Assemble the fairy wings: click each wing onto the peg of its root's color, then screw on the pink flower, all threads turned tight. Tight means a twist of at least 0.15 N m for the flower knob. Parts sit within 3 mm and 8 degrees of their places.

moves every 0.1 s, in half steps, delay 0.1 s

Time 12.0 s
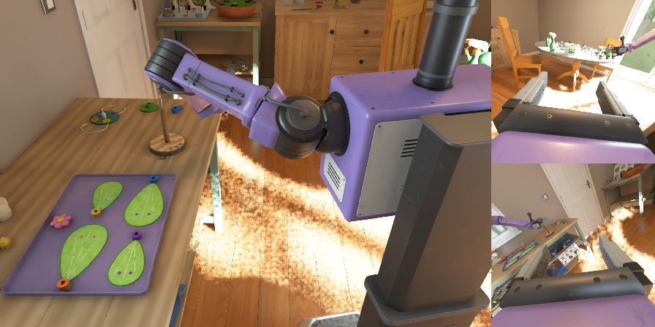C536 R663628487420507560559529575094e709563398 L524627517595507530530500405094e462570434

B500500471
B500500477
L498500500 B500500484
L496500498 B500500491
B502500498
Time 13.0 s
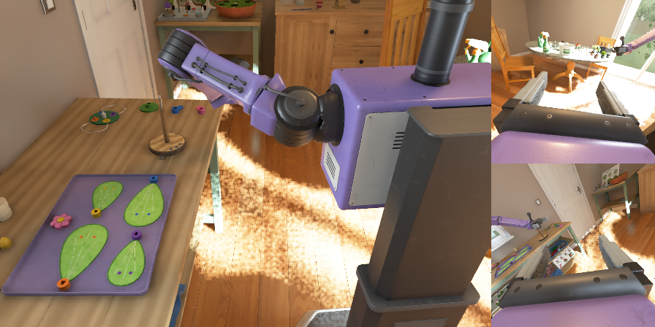C536 R669628489425507566565529571094e708563393 L532627528597507523523501403094e466570451

R498500504 L500502504 B547501517
B554501518
B560501518
B565501521
B568501523
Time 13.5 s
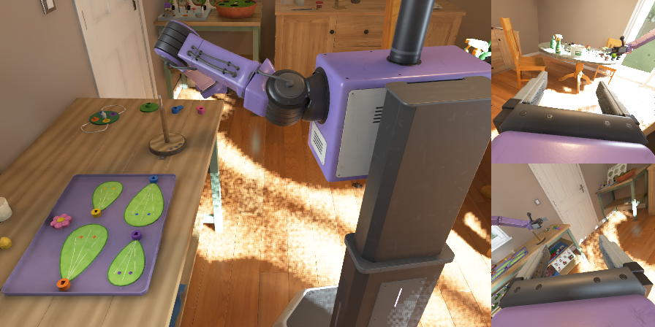C536 R660628521421507561560529575094e705563425 L521627551595507530530501404094e460570469

L498500500 B571502524
B573502525
B574502525
B574502523
B572502524
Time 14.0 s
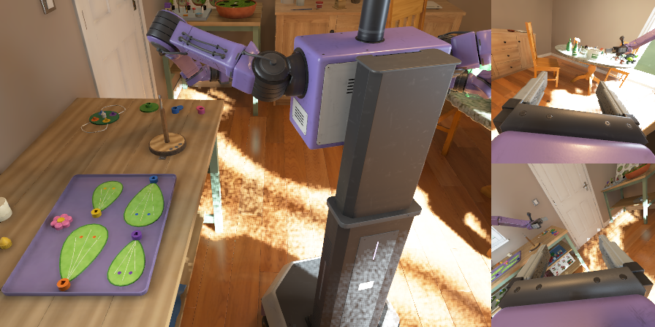C536 R646628560416507554554529579094e698563472 L504627579593507537537500407094e450570494

B570501522
B567501521
B563501521
B557501521
B551501518
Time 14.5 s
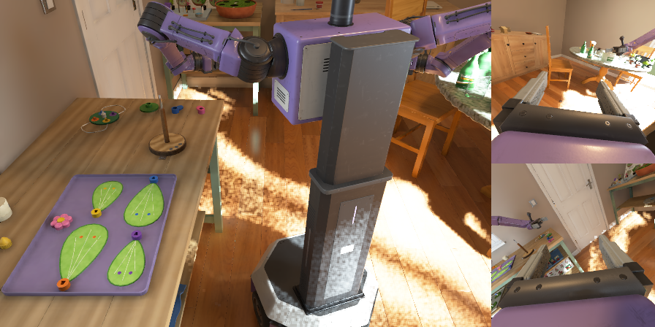C536 R626628603412507547547529584094e687563516 L484627609589507545545500411094e438570518

L502498498 B544501515
B537501512
L502498498 B529501509
B521500506
B512500503
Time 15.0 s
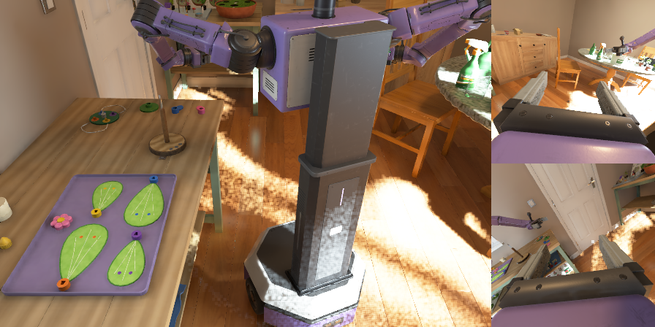C536 R614628625410507542542529586094e679563543 L471627624587507550550500413094e430570531

B504500504
B500500515
B499500532
L496500498 B500500549
R494500503 L494502499 B500500561
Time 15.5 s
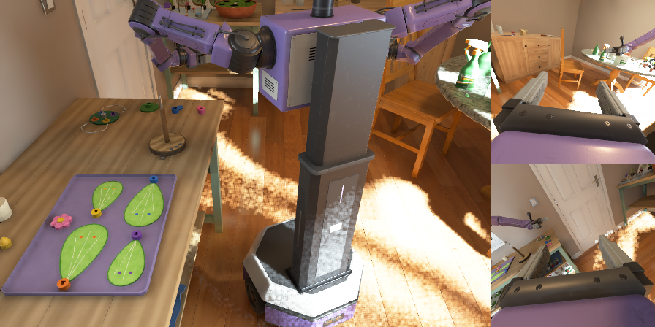C536 R610628628408507539539529587094e676563551 L467627622585507553553501415094e428570529

B500500568
L498500498 B500500568
B500500563
B500500552
B500500537
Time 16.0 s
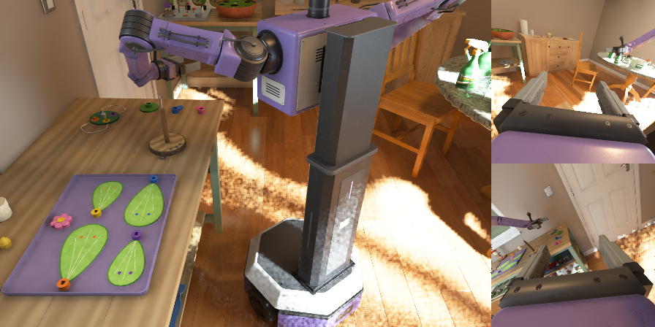C536 R581628637401507515516529594094e667564577 L444627595569507572572500431094e430570498

R502500500 L502500502 B500500519
R504500500
L504498502
hold
hold
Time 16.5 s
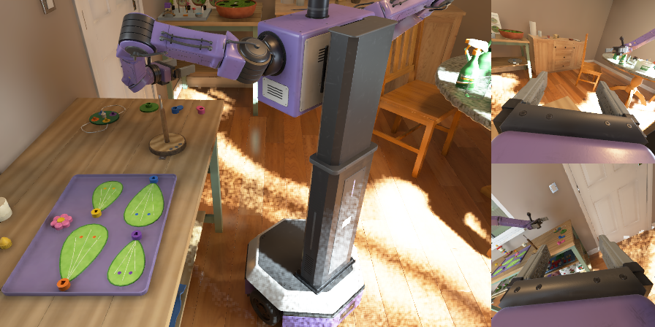C536 R575628638401507510511529595094e662563585 L441627589565507576576500435094e432570489

hold
L484506500498494502480
L464514502493486505460
L423528506485470511477
L387542509476456516479
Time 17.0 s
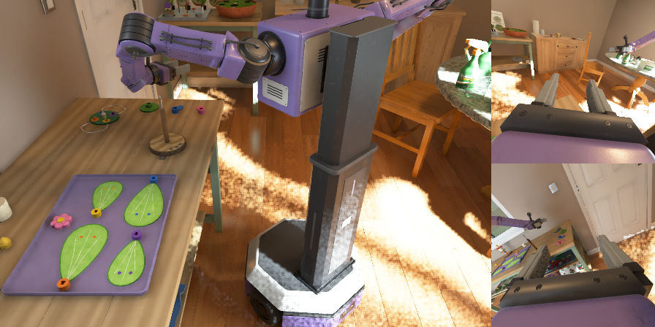C536 R575628638401507510511529595094e662563584 L438628590562509578578500438053e432570489

L359550508470444517500
L349556507466440517500
L343556505465438513500
L343558505463438510500
L343558503463438508500
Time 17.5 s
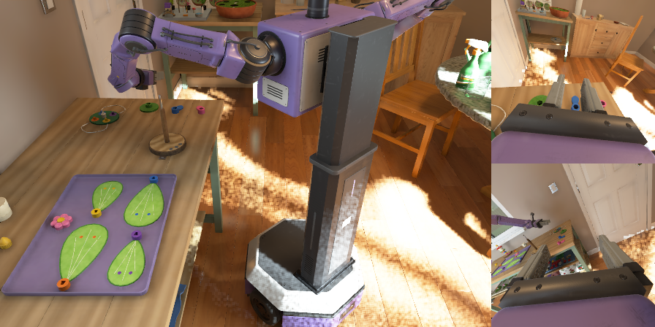C536 R575628638401507510511529595094e662563584 L410639591528532591596500471033e433567489

L343558501461438506500
L343556499462438502500
L344556497462438498500
L346560495462438494500
L350562493463438492500
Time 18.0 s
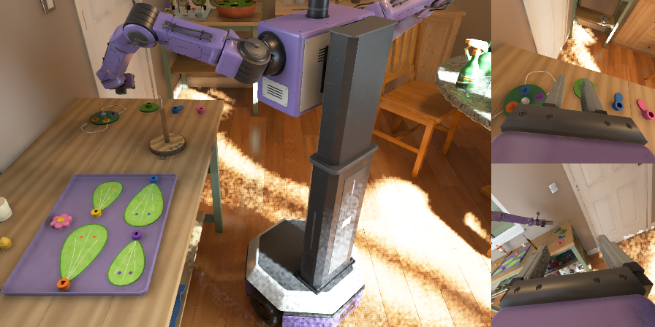C536 R575628638401507510511529595094e662563584 L379650591490556582599499512033e433567500

L364562495467442493500
L384558499473450493500
L413552502480462494500
L443542504486474495500
L470532503
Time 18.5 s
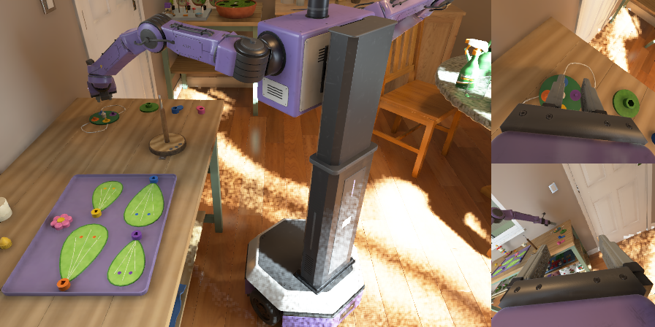C536 R575628638401507510511529595094e662563584 L354662590469572562589500546033e436578522

L488520503
L496512502
hold
hold
hold
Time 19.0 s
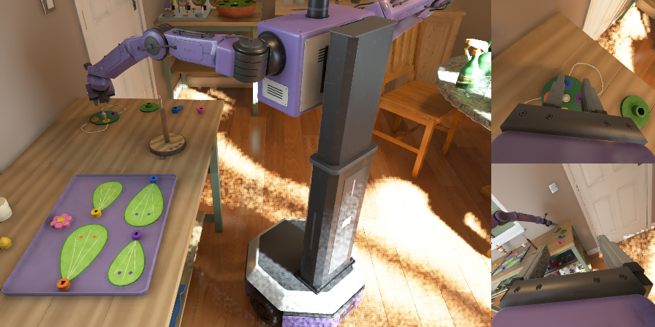C536 R575628638401507510511529595094e662563584 L352666591467574559587500549033e437586526

hold
L503510490500498500500
L504520480
L505528472
L503532472
L502538478
